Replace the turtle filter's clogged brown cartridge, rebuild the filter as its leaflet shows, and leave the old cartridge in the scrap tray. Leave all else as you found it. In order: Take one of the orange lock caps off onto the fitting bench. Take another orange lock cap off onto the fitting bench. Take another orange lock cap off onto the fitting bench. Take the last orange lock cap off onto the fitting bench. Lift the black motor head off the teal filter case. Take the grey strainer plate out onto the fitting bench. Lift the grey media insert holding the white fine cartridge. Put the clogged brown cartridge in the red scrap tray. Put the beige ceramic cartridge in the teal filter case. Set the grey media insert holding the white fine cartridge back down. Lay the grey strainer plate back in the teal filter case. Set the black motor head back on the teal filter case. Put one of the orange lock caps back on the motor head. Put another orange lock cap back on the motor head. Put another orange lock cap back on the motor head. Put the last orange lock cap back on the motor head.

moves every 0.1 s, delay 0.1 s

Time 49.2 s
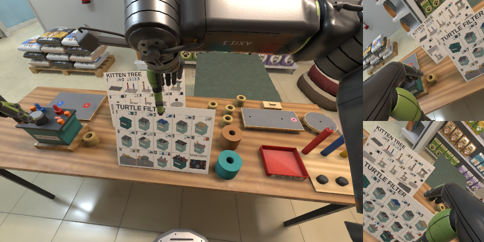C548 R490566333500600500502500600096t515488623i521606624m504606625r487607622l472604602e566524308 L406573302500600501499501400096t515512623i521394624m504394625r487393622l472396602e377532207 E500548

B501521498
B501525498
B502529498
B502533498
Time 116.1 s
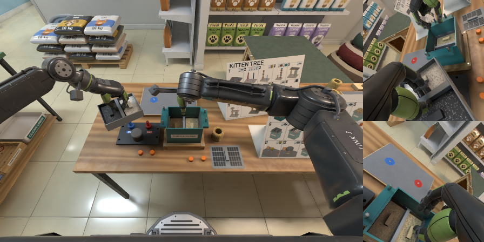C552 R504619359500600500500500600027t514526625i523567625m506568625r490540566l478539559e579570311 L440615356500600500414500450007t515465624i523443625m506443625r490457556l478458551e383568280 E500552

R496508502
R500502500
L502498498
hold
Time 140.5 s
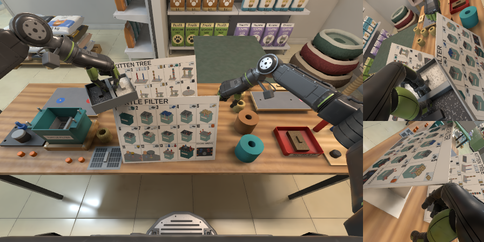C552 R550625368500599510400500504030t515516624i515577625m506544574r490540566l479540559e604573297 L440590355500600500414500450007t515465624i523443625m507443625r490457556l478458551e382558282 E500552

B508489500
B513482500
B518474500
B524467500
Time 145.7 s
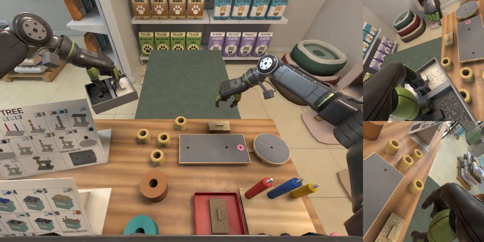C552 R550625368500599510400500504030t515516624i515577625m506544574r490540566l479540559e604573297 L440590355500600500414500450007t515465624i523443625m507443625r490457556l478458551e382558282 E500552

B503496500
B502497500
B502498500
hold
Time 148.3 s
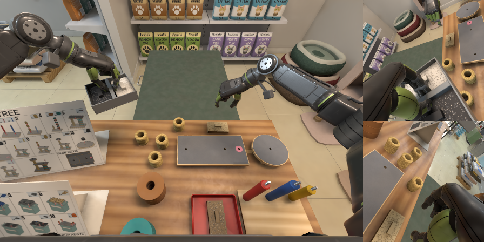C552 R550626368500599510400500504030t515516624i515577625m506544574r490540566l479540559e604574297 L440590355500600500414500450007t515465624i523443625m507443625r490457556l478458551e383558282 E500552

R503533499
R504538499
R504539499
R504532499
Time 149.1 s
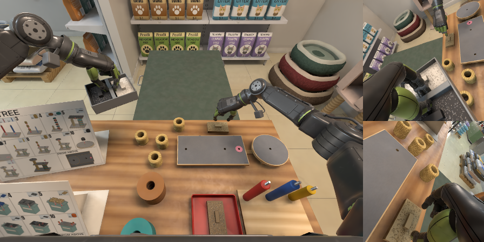C552 R553650368500599510400500504030t515516624i515577625m506544574r490540566l479540559e599585296 L440590355500600500414500450007t515465624i523443625m507443625r490457556l478458551e383558282 E500552

hold
R501500499
R499508500
R496517502500499500500e486505506
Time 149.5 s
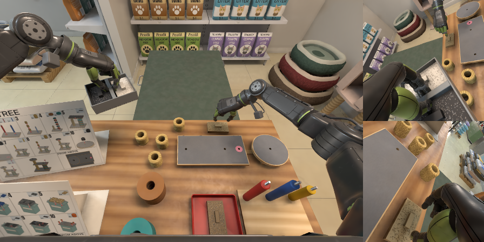C552 R553651368500599510400500504030t515516624i515577625m506544574r490540566l479540559e599585297 L440590355500600500414500450007t515465624i523443625m507443625r490457556l478458551e383558282 E500552

R496524502e482508507
R497525502
R498521500
R499513500
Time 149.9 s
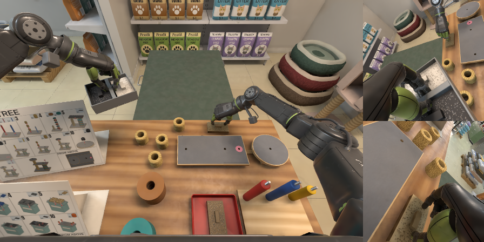C552 R551661369500600510400500503030t515516624i515577625m506544574r490540566l479540559e593588298 L440590355500600500414500450007t515465624i523443625m507443625r490457556l478458551e383558282 E500552

R501506499
hold
R501499498t500501500
hold
hold
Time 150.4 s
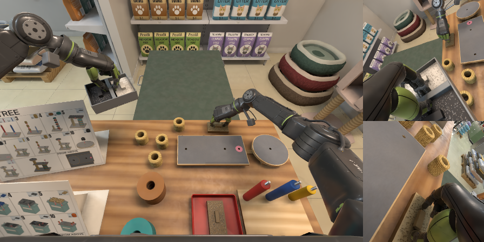C552 R551664369500599510400500503029t515516624i515577625m506544574r490540566l479540559e590590299 L440590355500600500414500450007t515465624i523443625m507443625r490457556l478458551e383558282 E500552

Ri500501500
hold
Rt501500500
R501499499
hold
Rt501500500
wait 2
Rt500505500i500495500
hold
Ri500495500
Rt500504500i500495500
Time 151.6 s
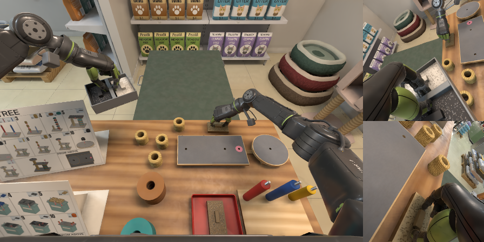C552 R551664369500599510400500503025t515519624i515575625m506544574r490540566l479540559e590590299 L440590355500600500414500450007t515465624i523443625m507443625r490457556l478458551e383558282 E500552

Rt500504500i500495500
Rt500504500i500495500
Rt500500499i500499500
Rt500504499i500495499m500500499
Rt501508498i501491498m500500497r500500497l500500497
hold
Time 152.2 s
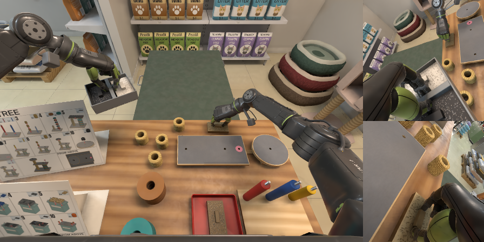C552 R551664369500599510400500503020t515522624i515571626m506544574r490540566l479540559e590590299 L440590356500600500414500450007t515465624i523443625m507443625r490457556l478458551e383558282 E500552

Rm500500497r500500497
Rt500507499m500500497r500500497l501501498
Rm500500497l501501498
Rm500500497r500500497l501501498
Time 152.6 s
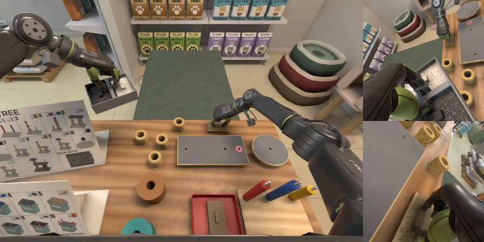C552 R551664369500599510400500503019t515523624i515570625m506544569r490540561l479540555e590590299 L440590355500600500414500450007t515465624i523443625m507443625r490457556l478458551e383558282 E500552

Rm500500497r500501497l500500498
R500497498
R500492498500501500500m500500497r500501498l500500498
R497488498500503500500
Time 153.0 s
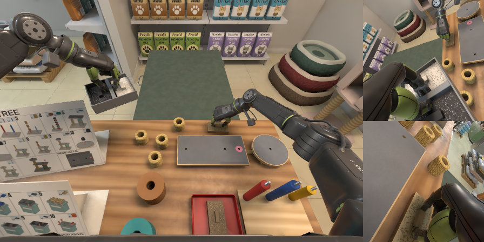C552 R551663369501599510400500503019t515523624i515570625m506544566r490541558l479541553e591590298 L440590355500600500414500450007t515465624i523443625m507443625r490457556l478458551e383558282 E500552

R493485498500505500500
R490484497500508500500m500501499r500501499l500501499
R487482496501510500500
R485479495500512501500
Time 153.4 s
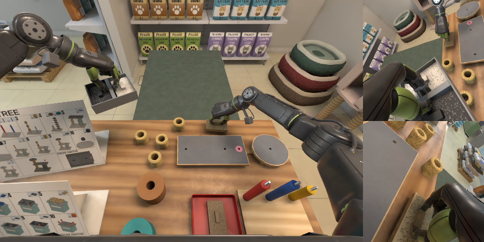C552 R548657369502599510401501512019t515523624i515570625m506545564r490542557l478541552e595588297 L440590355500600500414500450007t515465624i523443625m507443625r490457556l478458551e383558282 E500552

R482476495500514501500e512487499
R480473495500515500500
R479472495500516500500
R479472495500517500500
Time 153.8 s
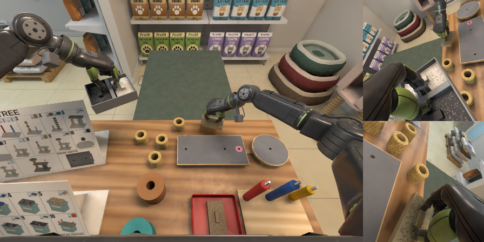C552 R538646367504599510406500535020t515523624i515569625m506545564r490542557l478542551e602581296 L440590355500600500414500450007t515465624i523443625m507443625r490457556l478458551e383558282 E500552

R479472495500517501500
R479471494500517501500
R480472494500517500500
R479472495499517500500
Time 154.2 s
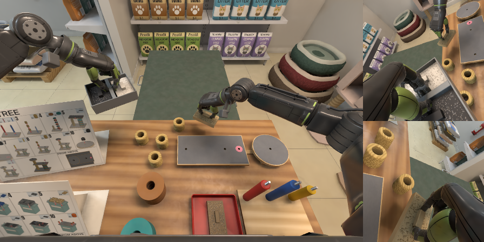C552 R529635365506599509418500557020t515523624i515569625m506545564r490542557l478542551e602575298 L440590355500600500414500450007t515465624i523443625m507443625r490457556l478458551e383558282 E500552

R479472495499517500500
R479471495500517500500
R479471495500517500500
R479472495500516500500
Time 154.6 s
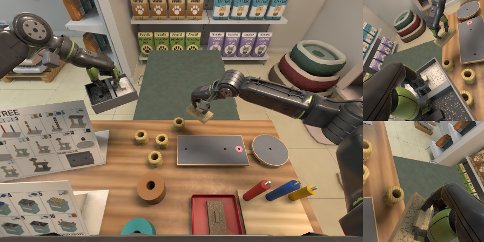C552 R520623364508599507435500576020t515523624i515569625m506545564r490542557l478542551e598572302 L440590355500600500414500450007t515465624i523443625m507443625r490457556l478458551e383558282 E500552

R479472494500516500500e480488514
R479472495500517500500
R479472495500517500500
R479472495500517500500
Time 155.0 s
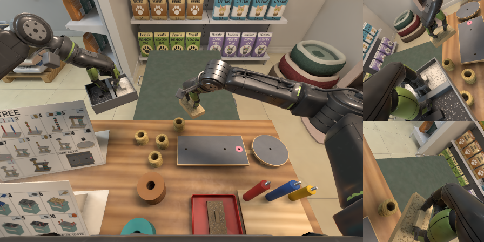C552 R511612362509599505455500589020t515523624i515569625m506545564r490542557l478542551e589567308 L440590355500600500414500450007t515465624i523443625m507443625r490457556l478458551e383558282 E500552

R480471495500516500500
R480472495500516500500
R481473495500516500500
R482475495500515499500 Lt500482493
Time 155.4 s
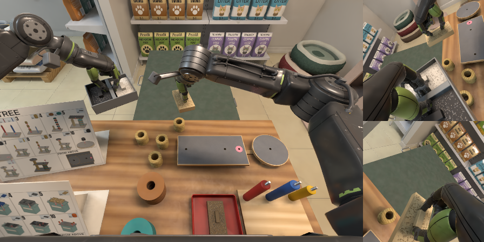C552 R502600360509600502478500598020t515523624i515569625m506545564r490542557l478542551e576562313 L440590355500600500414500450007t515465624i523443625m507443625r490457556l478458551e383558282 E500552

R484477495500513499500
R487480496500511500500
R490484497500509500500e481489503
R493487497500507500500e485490502
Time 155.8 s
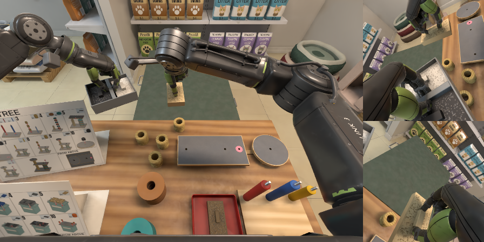C552 R496593359510599501494500600020t515523624i515569625m506545564r490542557l478542551e568558315 L440590355500600500414500450007t514465624i523443625m507443625r490457556l478458551e383558282 E500552

R494490497500505500500e488494501
R497493498500503500500e490497501
Re495497501
hold
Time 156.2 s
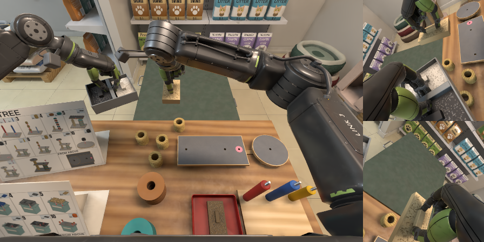C552 R494590358510599500500500600020t515523624i515569625m506545564r490542557l478542551e563554315 L440590355500600500414500450007t514465624i523443625m507443625r490457556l478458551e383558282 E500552

hold
hold
hold
hold
hold
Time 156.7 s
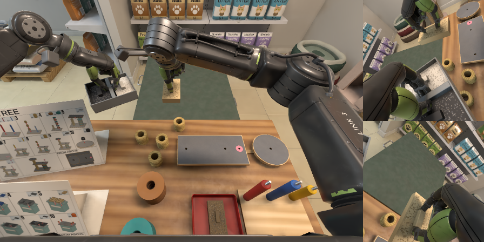C552 R494589359510599500500500600020t515523624i515569625m506545564r490542557l478542551e563554316 L440589355500600500414500450007t514465624i523443625m507443625r490457556l478458551e383558282 E500552

hold
B500501500
B499503500
B498507500
B496511500
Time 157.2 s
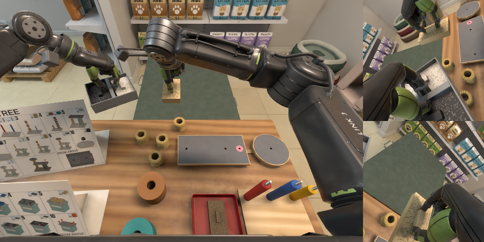C552 R494589358510599500500500600020t515523624i515569625m506545564r490542557l478542551e562554315 L440589355500600500414500450007t514465624i523443625m507443625r490457556l478458551e382558282 E500552

Lt502481494i499509497 B495515500
B494518500
B492522500
B491526500
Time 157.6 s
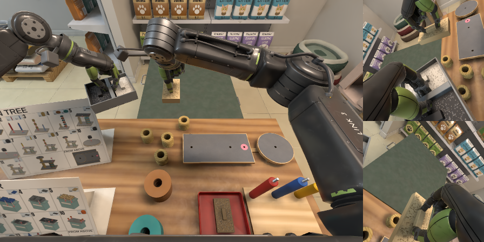C552 R494589358510599500500500600020t515523624i515569625m506545564r490542557l478542551e563554316 L440589355500600500414500450007t515465624i524444625m507443625r490457556l478458551e384558282 E500552

B490529500
B489532500
R501499499 B488535501
B487539501
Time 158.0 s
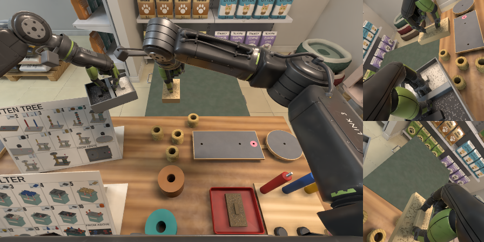C552 R494589358510599500500500600020t515523624i515569625m506545564r490542557l478542551e564554316 L440589355500600500414500450007t515465625i524444625m507443625r490457556l478458551e385558282 E500552

B486542500
B485544500
B485547500
B484549500
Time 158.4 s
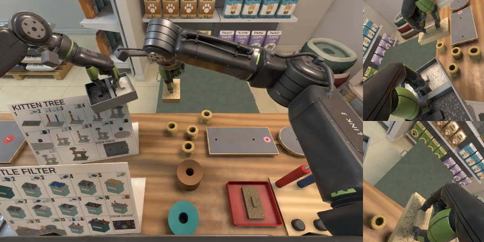C552 R494589358510599500500500600020t515523624i515569625m506545564r490542557l478542551e565554316 L440589355500600500414500450007t515465625i524444625m507443625r490457556l478458551e385558283 E500552

B482552500
B481554501
B481556500
B481558500
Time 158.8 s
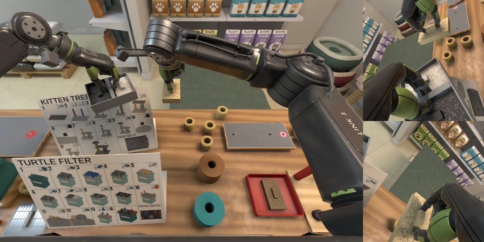C552 R494589358510599500500500600020t515523624i515569625m506545564r490542557l478542551e563554316 L440589355500600500414500450007t515465625i524444625m507443625r490457556l478458551e383558282 E500552

B480560500
B479561501
B479562501
B479563500
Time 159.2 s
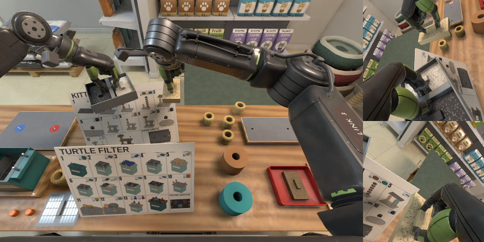C552 R494589359510599500500500600020t515523624i515569625m506545564r490542557l478542551e566554316 L440589355500600500414500450007t515465625i524444625m507443625r490457556l478458551e386558283 E500552

B479564500
B478565500
B478566501
B478565500
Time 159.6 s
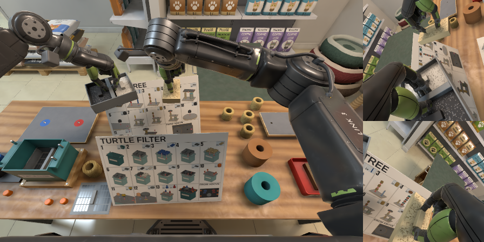C552 R494589359510599500500500600020t515523624i515569625m506545564r490542557l478542551e563554315 L440589355500600500414500450007t515465625i524444625m507443625r490457556l478458551e383558282 E500552

B478565500
B478565500
Lt503481492 B478564501
B479563501
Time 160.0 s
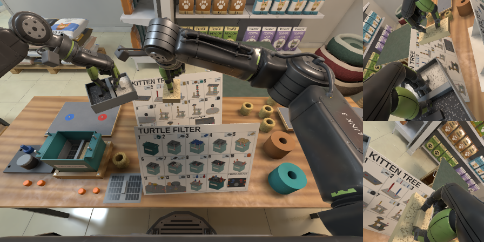C552 R494589359510599500500500600020t515523624i515569625m506545564r490542557l478542551e567554317 L440589355500600500414500450007t515465625i524444625m507443625r490457556l478458551e387558283 E500552

B479563500
B479562500
B480560500
B481558501
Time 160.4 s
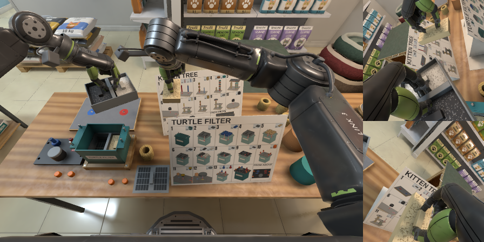C552 R494589359510599500500500600020t515523624i515569625m506545564r490542557l478542551e567554317 L440589355500600500414500450007t515465624i524443625m507443625r490457556l478458551e387558283 E500552

B481557500
B481555500
B482553500
B483550501
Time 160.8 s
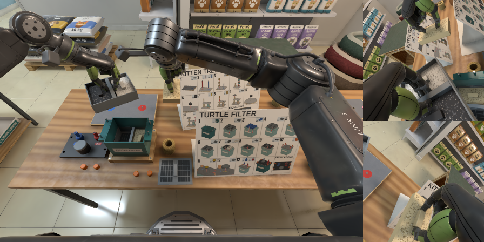C552 R494589359510599500500500600020t515523624i515569625m506545564r490542557l478542551e563554316 L441589356500600500414500450007t515465624i524443625m507443625r490457556l478458551e384558282 E500552

B484548500
B485545500
B486542500
B486539501
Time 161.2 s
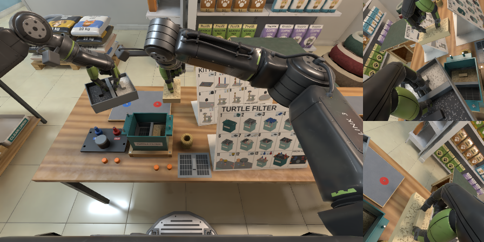C552 R494589359510599500500500600020t515523624i515569625m506545564r490542557l478542551e564554316 L441589356500600500414500450007t515465624i524443625m507443625r490457556l478458551e384558282 E500552

B487537500
B489534500
B490530500
B491526500
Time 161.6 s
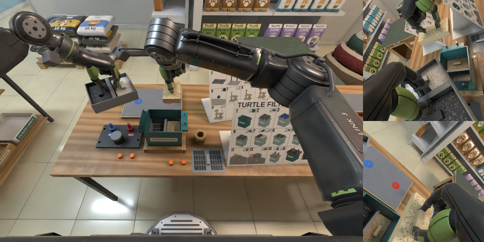C552 R494589359510599500500500600020t515523624i515569625m506545564r490542557l478542551e565554316 L441589356500600500414500450007t515465624i524443625m507443625r490457556l478458551e385558283 E500552

B492523500
B494520500
B495516500
B496512500
